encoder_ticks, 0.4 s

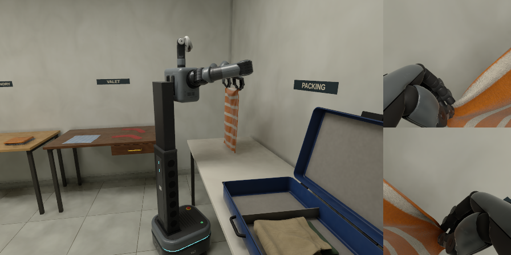R joints 80 75 -69 143 53 -95 101, 502 -133 587, 16 -6 -99, 95 -28 16, 0, tips 20 42 121, 25 61 126, 6 58 125, -13 51 121. L joints 48 62 -33 122 56 -73 38, 601 138 582, 15 -4 -99, -91 40 -15, 0, tips 18 -45 120, 25 -59 125, 6 -60 126, -13 -52 121. Torso joints 935. Base. Camera -735 -1499 723, 48 84 -25, 86 -50 -2
2958,2906,1268,3678,2656,966,3202,0,20,42,121,25,61,126,6,58,125,-13,51,121,2599,2750,1668,3430,2686,1216,2477,0,18,-45,120,25,-59,125,6,-60,126,-13,-52,121,935,0,0,2048

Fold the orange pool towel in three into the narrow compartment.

2959,2907,1270,3678,2657,966,3201,0,22,71,106,23,36,115,6,46,119,-13,51,121,2601,2750,1669,3429,2688,1214,2477,0,22,-71,106,23,-38,115,6,-46,119,-13,-51,121,935,0,0,2048
